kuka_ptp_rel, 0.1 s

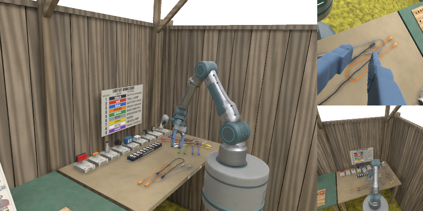R joints 24 33 120 38 64 -4, 409 -17 1006, -18 68 -71, 79 53 31, 34. Torso joints 257. Base. Camera -216 1317 1619, 48 -85 -23, -86 -50 5

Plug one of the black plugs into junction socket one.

PTP_REL {A1 -0.53, A2 2.19, A3 0.49, A4 3.23, A5 -0.11, A6 -0.01}
